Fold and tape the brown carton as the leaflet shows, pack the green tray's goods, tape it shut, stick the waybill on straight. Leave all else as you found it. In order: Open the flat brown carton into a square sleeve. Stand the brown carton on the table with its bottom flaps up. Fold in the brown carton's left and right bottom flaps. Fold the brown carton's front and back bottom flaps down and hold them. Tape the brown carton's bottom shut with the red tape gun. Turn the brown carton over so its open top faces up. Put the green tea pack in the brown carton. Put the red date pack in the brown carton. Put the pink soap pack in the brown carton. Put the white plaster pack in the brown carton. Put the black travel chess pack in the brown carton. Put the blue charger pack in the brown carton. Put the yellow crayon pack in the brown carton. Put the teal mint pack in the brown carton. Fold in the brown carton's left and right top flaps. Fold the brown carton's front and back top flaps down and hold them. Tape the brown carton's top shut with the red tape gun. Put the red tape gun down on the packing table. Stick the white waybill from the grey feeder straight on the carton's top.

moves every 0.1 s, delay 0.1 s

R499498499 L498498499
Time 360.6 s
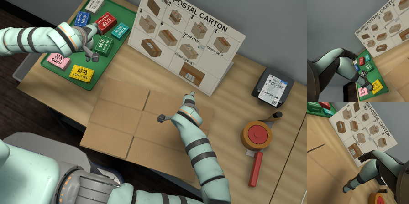C569 R528774347500600500529500596080t513490603i518589604m503590605e539713254 L451729384500600500472500404081t513510603i518411604m503410605e376713371

B500496497
B498485490
L501499498 B496472482
B494460474
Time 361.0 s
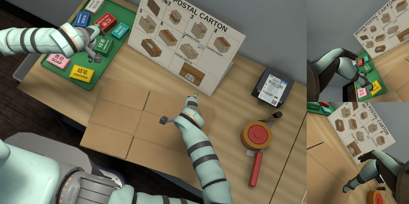C569 R534773342501600499531501595080t513490603i518589604m503590605e544712248 L458729381500600499469499405081t513510603i518411604m503410605e385713370

B493450468
B492444464
B492443463
B492447465
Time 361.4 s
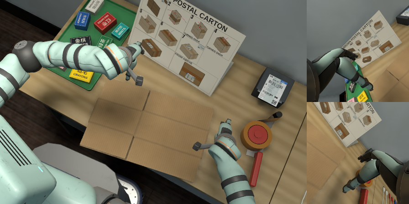C569 R564774316499600500541500591080t513490603i518589604m503590605e562712223 L493730363499600500459499409081t513510603i518411604m503410605e416713361

B493453469
B495463475
L494498502 B497476483
B498489493
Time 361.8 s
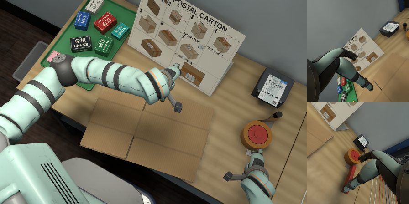C569 R582774296499600500548500588080t513490603i518589604m503590605e572713204 L515729348499600500452500412081t513510603i518411604m503410605e437713353

hold
hold
hold
hold
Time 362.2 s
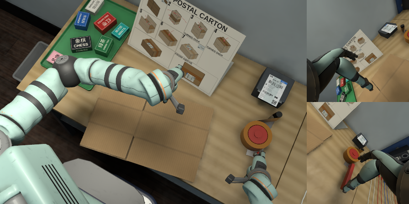C569 R580773297500600500548500588080t513490603i518589604m503590605e573713204 L513729350500600499452499412081t513510603i518411604m503410605e438713353

hold
hold
hold
hold
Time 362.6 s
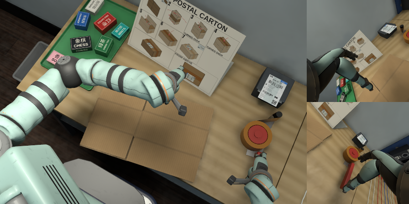C569 R582774296499600500548500588080t513490603i518589604m503590605e573713203 L515729348499600500452500412081t513510603i518411604m503410605e438713352

hold
Li499500500m500504500
Li498500500m500524497
L500498498i496500500m501545480
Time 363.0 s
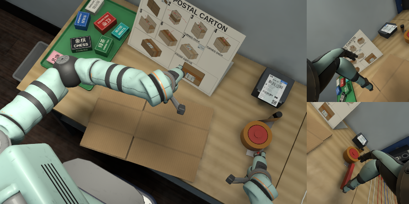C569 R581774296500600500548500588080t513490603i518589604m503590605e573713203 L514729349499600500452499412081t513510603i517411604m503417605e438713353

Li496500500m501545466
Lm501528462
Lm500509477
Lm501503489
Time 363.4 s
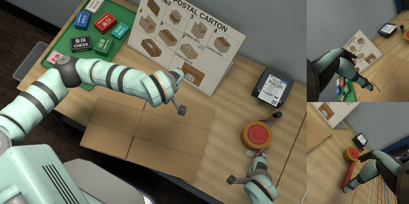C569 R581774296500600500548500588080t513490603i518589604m503590605e573713203 L515729348499600500452499412061t513511603i513412604m505462567e438713352

Lm501501496
hold
Ri499500500m500496500
Ri498500500m500476497
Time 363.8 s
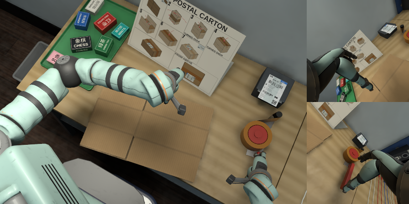C569 R581774296500600500548500588080t513490603i518589604m503589605e573713203 L515729348499600500452499412060t513511603i513412604m506463563e438713352

Ri496500500m501455480
Ri496500500m501454466
Rm501472462
Rm501489475
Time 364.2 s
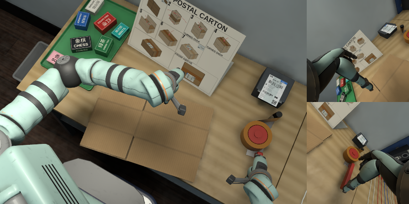C569 R581774296500600500548500588061t513490603i514588604m504539574e573713203 L515729349499600500452499412060t513511603i513412604m506463563e438713352

hold
Rm500499496
hold
Rm500500499 L497500499499500500500
L496505498496501499500
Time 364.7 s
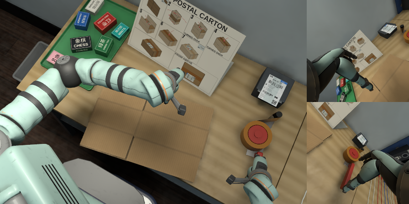C569 R581774296500600500548500588060t513489603i513588604m505536563e573713203 L515729348499600500452499412060t513511603i513412604m506463563e438713353

L494511497492503498500e491520498
L490517496488505497500e487530495
L487523496485505495500e481538493
L484526497483505493500e475544489
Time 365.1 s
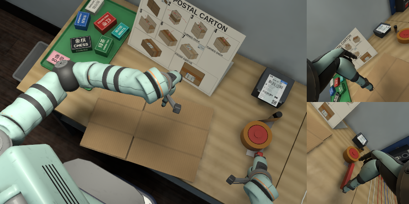C569 R581774296500600500548500588060t513489603i513588604m505536562e573713203 L512736347503599485447489416060t513511603i513412604m506463563e432725351

L480528500482504490500e469549483
R499498499 L475529503482502487500e463552476
L469531507484500486500e458553469
L462532512487497485500e455550462
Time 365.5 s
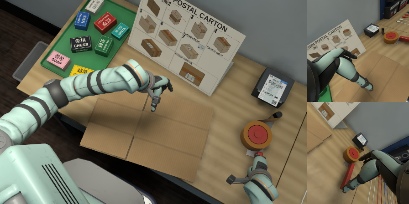C569 R581774296500600500548500588060t513489603i513588604m505536562e573712203 L504749346518589459440477423060t513511603i513412604m506463563e416748340

L455533516491494485500e451545455
L447534519495491486500e450538449
L440535520500488489500e450530445
L434535518504486492500e452522443
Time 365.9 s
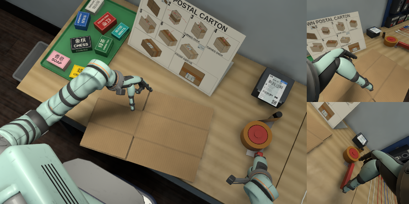C569 R581774296500600500548500588060t513489603i513588604m505536562e573712203 L483763353542578453444482419060t513511603i513412604m506463563e395765318

L431532514506486496500e456514444
L432528510508487500500e462506448
L437522507509489503500e469500453
L444517503508491505500e475497460
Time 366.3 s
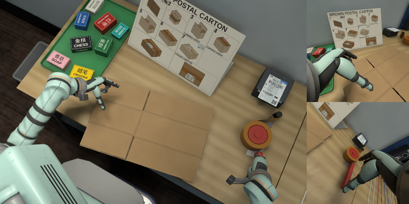C569 R581774296500600500548500588060t513489603i513588604m505536562e573713203 L454777359554579472461494408060t513511603i513412604m506463563e377768294

L455512501506493505500e481496469
L469508500505495504500
L483504499
hold
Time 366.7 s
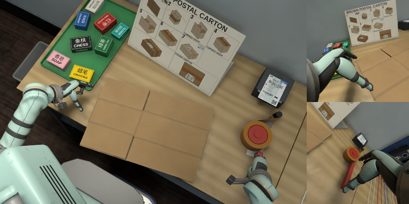C569 R581774296500600500548500588060t513489603i513588604m505536562e573713203 L436782360551584484470500405060t513511603i513412604m506463563e371767284

hold
L500499500
hold
hold
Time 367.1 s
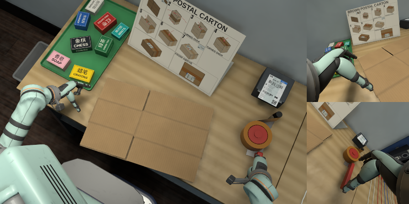C569 R581774296500600500548500588060t513489603i513588604m505536562e573713203 L436782360551585484470500405060t513511603i513412604m506463563e371767284

L499498499
hold
L499498500
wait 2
R487509512503497507500t500503501i500497501 L499509500t500497501i500503501
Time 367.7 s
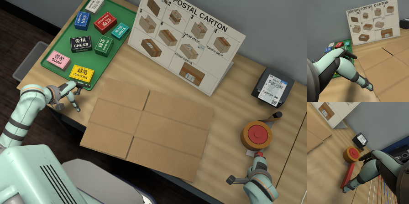C569 R581774296500600500548500588060t513489603i513588604m505536562e573713203 L436782360551585484470500405060t513511603i513412604m506463563e371767284

R476520525506495514500t500505501i500495501 L498520499t500495501i500505501
R473523530507494516500t500504501 L499523499t500496501
R472523529508494516500t500505501i500496500 L499523500500500501500t500495501i500504500
R471524529508494516500t500505501 L499523500t500495501
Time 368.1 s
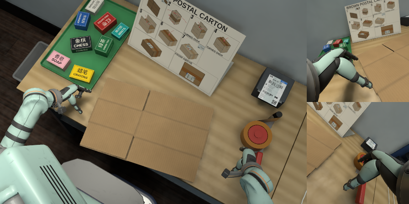C569 R569784308476597508540502592051t513494604i513579607m505536562e571725211 L436792360550585484470500405051t513506604i513421607m506463563e372767281

R472524529508494515500t500517502i500489501m500500498 L499522500t500483502i500511501m500500498
R473524528508494515500t500502500i500503499m500501500 L499520500t500498500i500497499m499500500e507502494
R475526525507495514500t500509501i500497500m500500499 L499520500t500491501i500503500m500500499e507502494
R483532517505496510500t500494498i500512497m500500501 L499519500t500506498i500488497m500500501e504501497
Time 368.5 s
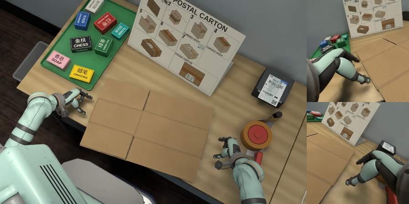C569 R557796320454587515531501595039t513503606i513573608m505537562e567737222 L436802360550585484470500405039t513497606i513427608m505463562e374768279

R491534509503498505500t500500499i500506499 L499517499t500500499i500494499e502501498
R496521503t500514500i500491500m500500499 L499510499t500486500i500508500m500500498
R498506499t500496499i500505498m500500501 Lt500504499i500495498m500501500
Rt500506500i500499500m500500499 Lt500494500i500502500m500500499
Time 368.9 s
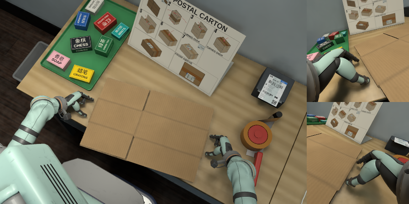C569 R554806323449585516530500595031t513509606i513568608m505537562e563743226 L435807360550585484470499405031t513491606i513431608m505463561e375768279

Rt500489499i500512497m500500501 Lt500511499i500488497m500500501
Ri499509497 Li500491497
Ri499508497
R500497500i500506498 Li500494498
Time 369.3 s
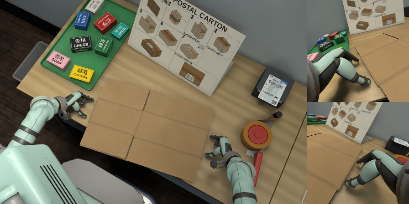C569 R554806323450585516530500595044t513499605i513576607m505537562e563743225 L435807360550585484470500405045t513501605i513424607m505463562e375768279

Ri500504498 Li500496498
R499497499i500504498 Li500496498
Ri500504498 Li500496498
Ri500504498 Li500496498
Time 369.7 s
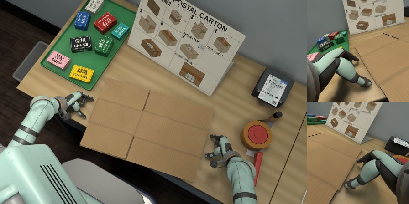C569 R554805323450585516530500595046t513498605i513577607m505537562e563743225 L435807360550585484470500405047t513502605i513423607m505463562e375768279

Ri500504498 Li500497498
R500499500i500504498 L499500499i500497498
R500501500i500504498 L500502499i500497498
R499502499i500503498 L500503499i500496498
R499503499i500503498 L499503499i500496498
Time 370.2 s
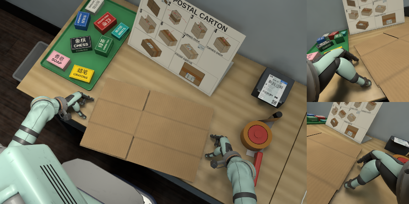C569 R554806323450585516530500595046t513498605i513577607m505537562e562744225 L436808360550585484470500405046t513502605i513423607m505463562e375768278

R499503499i500503498 L499503499i500496498
R499503500i500504498 L500503499i500496498
R500503500i500504498 L500503499i500496498
R500503499i500504498 L500503499i500496498
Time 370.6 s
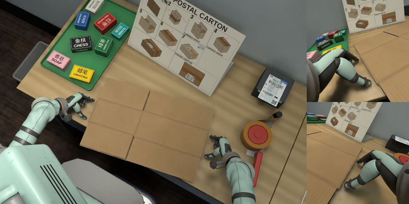C569 R554808323449585516530500595046t513498605i513577607m505537562e562745226 L436810359550585484470500405047t513502605i513423607m505463562e376768278

R499502499i500504498 L500503499i500496498
R499497500i500504498 L499499499t500488501i500504500m500500499
Ri500503498 Lt500473500i500519501m500500497
Ri500503498 L500499500t501461495i501534497
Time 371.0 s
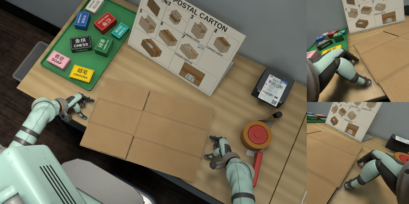C569 R554808322450585516530500595046t513498605i513577607m505537562e561745226 L436810359550585484470500405035t514494606i513429608m505463561e375768278

Ri500503498 Lt501467494i502529495m500500497
Ri500504498 Lt501481495i502520492m500500497
Ri500504498 Lt500495499
Ri500504498 Lt498511503i498485501m500500504
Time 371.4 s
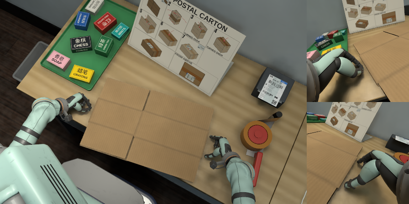C569 R554808323450585516530500595046t513498605i513577607m505537562e561745226 L436810359550585484470500405000t515465601i515456603m505463557e376768278

Ri500504498 Lt498517503i498484502
Ri500504498 Lt499521502i498480502
Ri500503498 Lt499523501i499481501
R498499500i500503498 L501499499t499527499i499477499
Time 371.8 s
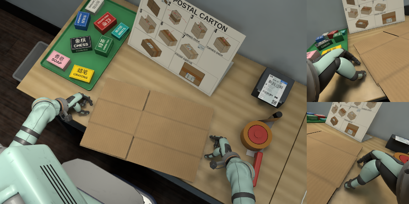C569 R554808323450585516530500595046t513498605i513577607m505537562e561745226 L436810359550585484470500405022t513484604i513437605m505463562e376768278

R493499502i500503498 L506499497500499499500t499528498i499474498e498500500
R488498504i500504498 L511499496t500523497i500478497e497499502
R488498504i500504498 L510498496t500506499i500495500e500500501
R490496502t500506501i500503500 L508498497t501495501i501505501
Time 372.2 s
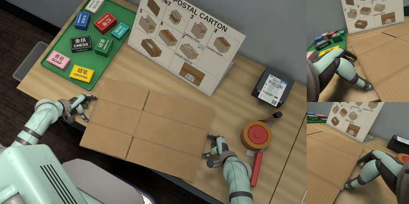C569 R551808324450585516530500595046t510498604i511577607m505537562e561745227 L439810358551585484471500404060t510510603i511412604m505463562e375768279

R491490501500499500500t503521501i502487501m500500498 Lt503485503i502515503m500500499
R492484502499499499500t505534498i504471500m500500497 Lt505473503i504526503m500500497
R491478503499499496500t506538495i505464498 Lt506466501i505534501
R488473503498499494500t506526495m500500497 L503500498500501498500t507470502i505530502m500500497
